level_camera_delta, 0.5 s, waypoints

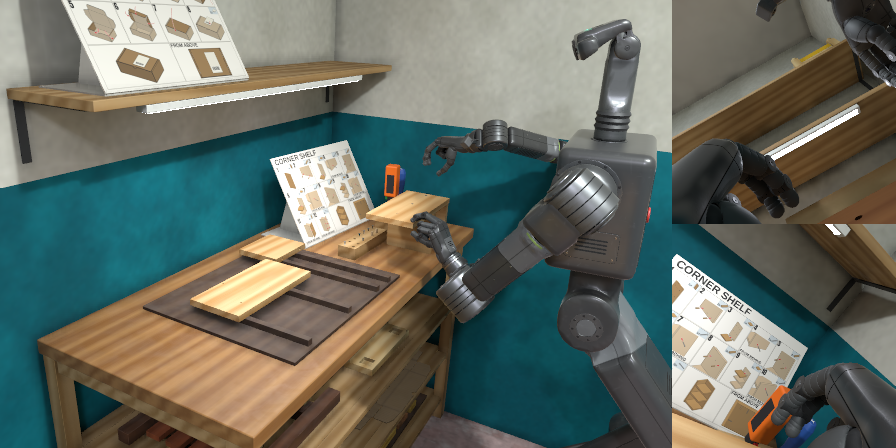R 316 421 1731, -34 89 31, -63 -46 62, 36, tips 15 21 124, 24 74 126, 6 72 125, -10 40 66, -22 39 60. L 244 548 1532, -76 -2 66, -1 100 1, 26, tips 15 -26 124, 24 -67 125, 6 -67 125, -10 -41 66, -21 -39 60. Base. Camera 689, 1 34 94, 100 -3 0

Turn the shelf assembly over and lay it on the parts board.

R543565477537484552501t500499500i500499500m500502500r500500501l500500500 L500500500500500500499t500500499i500500500m500500500r500500500l500500500 B500500500
